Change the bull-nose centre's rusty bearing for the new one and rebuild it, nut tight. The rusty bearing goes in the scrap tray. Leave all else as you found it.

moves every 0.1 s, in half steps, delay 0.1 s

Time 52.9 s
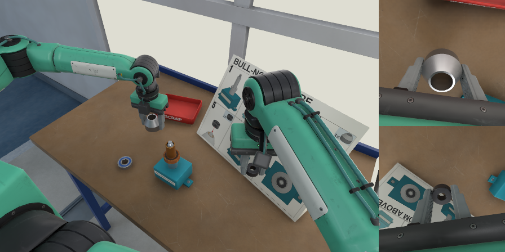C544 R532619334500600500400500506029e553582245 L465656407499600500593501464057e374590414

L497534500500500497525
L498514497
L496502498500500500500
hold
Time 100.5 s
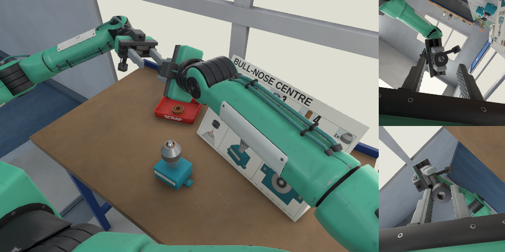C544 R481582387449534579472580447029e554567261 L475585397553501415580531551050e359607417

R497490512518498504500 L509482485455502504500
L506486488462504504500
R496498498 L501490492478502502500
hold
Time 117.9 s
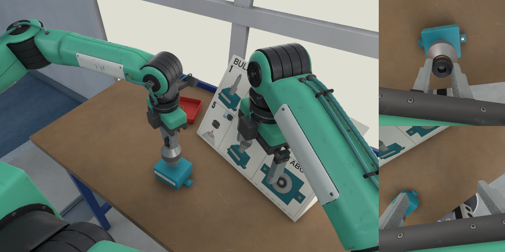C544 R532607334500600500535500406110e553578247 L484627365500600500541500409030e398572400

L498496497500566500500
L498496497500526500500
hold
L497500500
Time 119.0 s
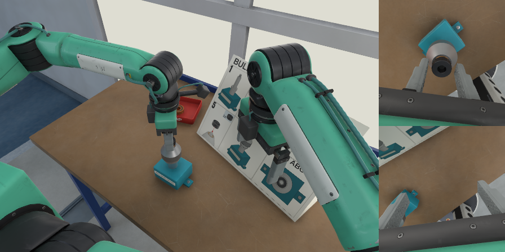C544 R532607334500600500535500406110e553578247 L484626365500600500524500403043e398572400

L498498497500390500500
L499498498500390500500
L497498500500390500500
L496498498500388500500
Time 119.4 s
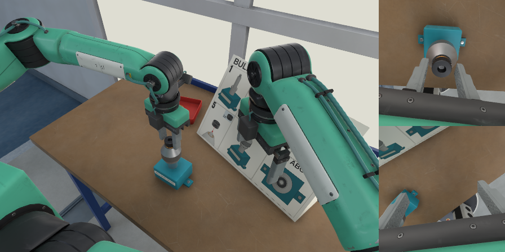C544 R532607334500600500535500406110e553578247 L485627365500600500586500449043e398568399

L496498498500390500500e501474492
L497498500500390500500
L497498500500390500500
L499498498500390500500
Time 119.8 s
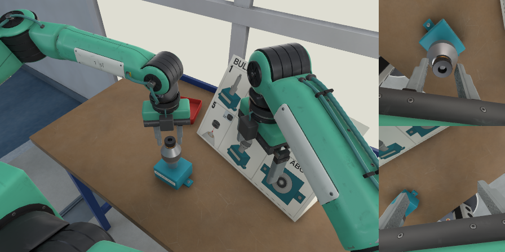C544 R532607334500600500535500406110e553578247 L484626365499600500599500517043e398564398

L497498500502390499500
L496498498502390499500
L496498498500390500500
L499498498500390500500
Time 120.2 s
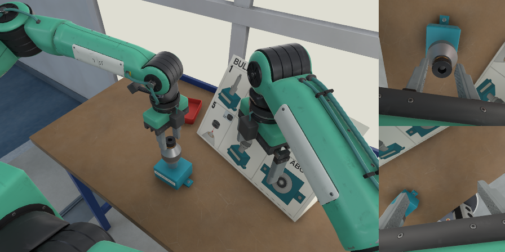C544 R532607334500600500535500406110e553578247 L484627365500600500548500588043e397558396

L497498500500390500500
L496498498500388500500
L497496500500388500500e504468482
L497498500500390500500
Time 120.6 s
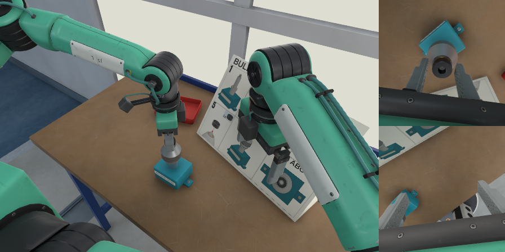C544 R532607334500600500535500406110e553578247 L484627365500600499470500596043e397552393

L497498500502390499500
L496498498501390502500
L498498497500390500500
L499498498500390500500
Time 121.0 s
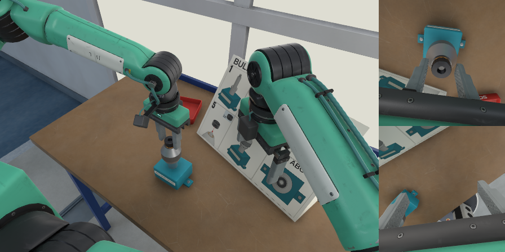C544 R532607334500600500535500406110e553578247 L484626365500600500416500554043e398547390

L497498500500390500500
L497498500500388500500
L496498498501390502500e510464461
L496498498501390502500
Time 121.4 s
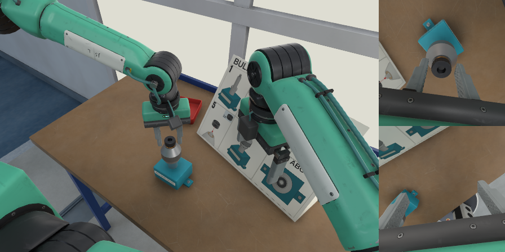C544 R532607334500600500535500406110e553578247 L484627365500600500405500468043e399538382

L499498498500398500500
L499498498500434500500
hold
hold
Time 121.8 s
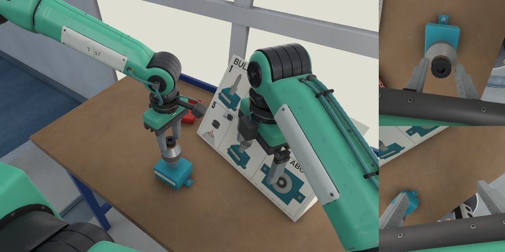C544 R532607334500600500535500406110e553578247 L485626365500600500439500421043e400533376

L496498501500500500460
L497498500500500500460
L496498498502500499460
hold
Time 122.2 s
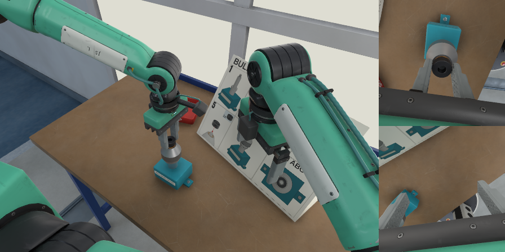C544 R532607334500600500535500406110e553578247 L484626365500600500440500420029e400533376

hold
hold
L498498497500546500500
L498498497499590498500
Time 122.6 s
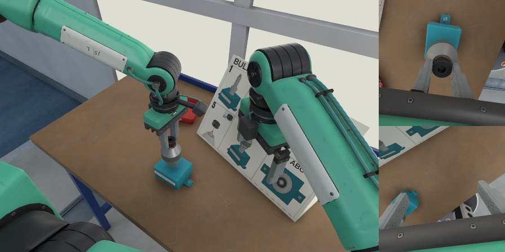C544 R532607334500600500535500406110e553578247 L484627365500600501431500427029e400534377

L498498497499612498500
L498498497499612498500
L498498497500612500500
L496498495500612500500
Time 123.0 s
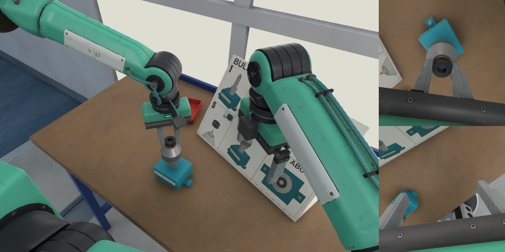C544 R532607334500600500535500406110e553578247 L485627365500600501400500499029e398542385

L496498495497612500500
L495498496498612501500
L495496496498612501500
L495496496498612501500e504536518
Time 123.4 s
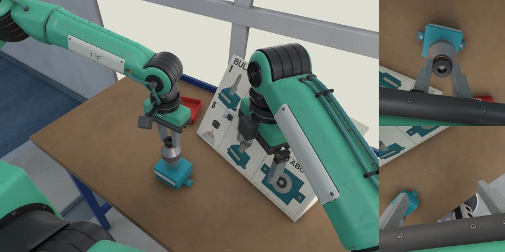C544 R532607334500600500535500406110e553578247 L485627365500600500423500564029e398547390

L495496496500612500500
L495496496499612498500
L495496496498612501500
L495496496498612501500
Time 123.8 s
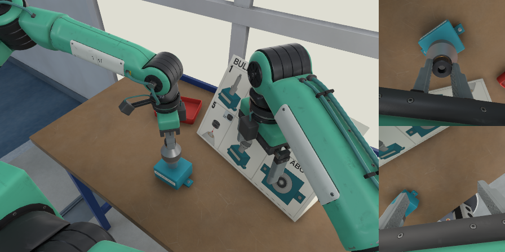C544 R532607334500600500535500406110e553578247 L485627365500600500502500600029e397556394

L496496498498612501500
L496496498498612501500e502526509
L494496499498612501500
L494496499498612501500
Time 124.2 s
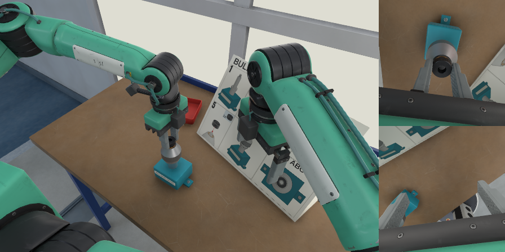C544 R532607334500600500535500406110e553578247 L485627365500600501574500567029e398561397

L494496499498610501500
L494496499498610501500
L496496498498612501500
L497496500500612500500
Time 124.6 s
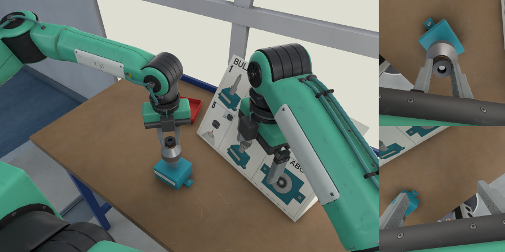C544 R532607334500600500535500406110e553578247 L484627365500600500600500494029e398567399

L497496500500612500500
L497496500500610500500e506516501
L497496500500610500500
L497496500500610500500
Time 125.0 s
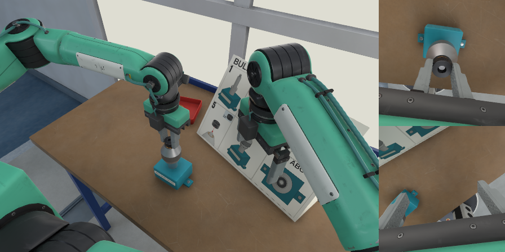C544 R532607334500600500535500406110e553578247 L484627365500600500565500424029e398571399

L497496500500610500500
L497496500500604500513
L499496498500568500500
L498496497500526500500
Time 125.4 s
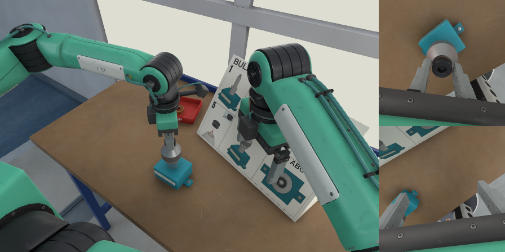C544 R532607334500600500535500406110e553578247 L484627365500600500503500400042e398574400

hold
hold
L497498500
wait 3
L496498498500456500500
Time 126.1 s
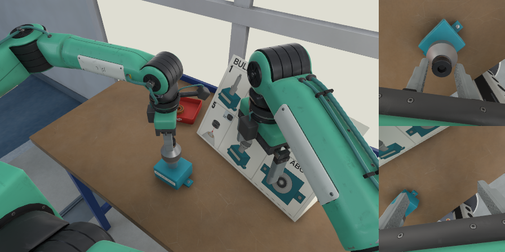C544 R532607334500600500535500406110e553578247 L484627365500600500501500400042e398574400

L497498500500412500500
L497498500500390500500
L499498498500390500500e502480493
L498498497500388500500
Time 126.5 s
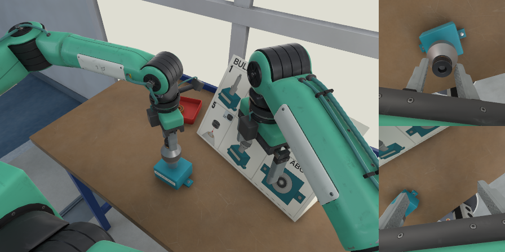C544 R532607334500600500535500406110e553578247 L484627365500600500558500419042e398571399

L496498498500390500500
L496498498500390500500
L497498500500390500500
L497498500500388500500
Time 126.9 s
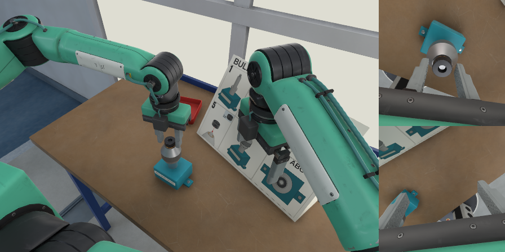C544 R532607334500600500535500406110e553578247 L484627365500600500599500485042e398567398

L497498500500388500500
L497498500502390499500
L499498498502390499500e501472489
L496498498500388500500
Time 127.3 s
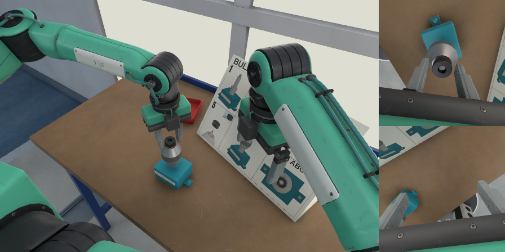C544 R532607334500600500535500406110e553578247 L484627365500600500585500552042e397564398

L496498498500388500500
L497498500500390500500
L499498498500390500500
L497498500500390500500
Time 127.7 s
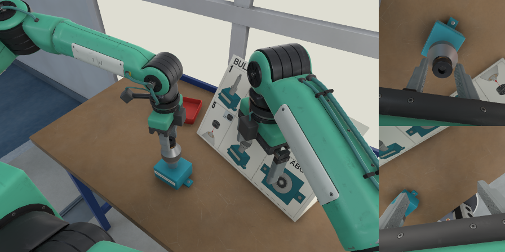C544 R532607334500600500535500406110e553578247 L484627365500600500521500598042e397558395

L497498500500390500500
L496498498500390500500
L496498498500388500500e504462476
L499498498501390502500
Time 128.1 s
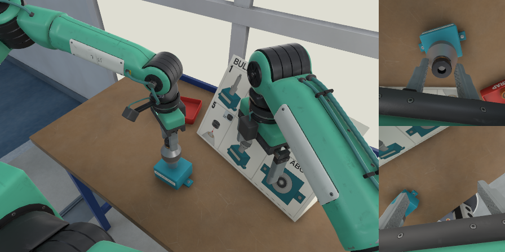C544 R532607334500600500535500406110e553578247 L484627365500600499437500577042e397550391

L499498498501390502500
L496498498502390499500
L496498501502388499500
L497498500500388500500
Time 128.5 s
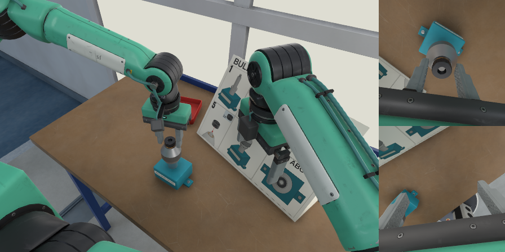C544 R532607334500600500535500406110e553578247 L484627365500600500402500518042e398544387

L499498498500390500500
L499498498500390500500
L497498500500396500500
L497498500500434500500
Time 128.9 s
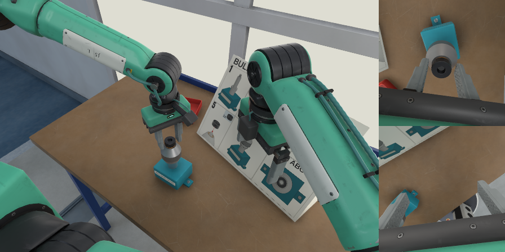C544 R532607334500600500535500406110e553578247 L484627365500600500425500434042e399535379

L496498498500476500500
L497498500500496500500
L497498500500500500460
L497498500500500500460
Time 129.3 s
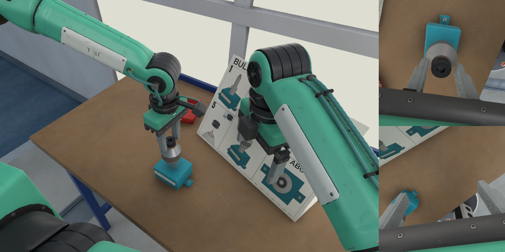C544 R532607334500600500535500406110e553578247 L484627365500600500440500420042e400534377

L496498498500502500460
hold
hold
L498498497500500500490
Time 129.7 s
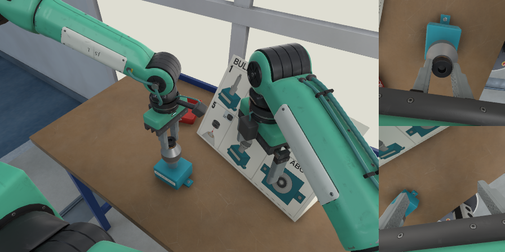C544 R532607334500600500535500406110e553578247 L484627365500600500439500421030e400534377

L498498497500500500490
L498498497500500500490
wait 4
L498498497500544500500
L498498497500588500500
L498498497499610498500
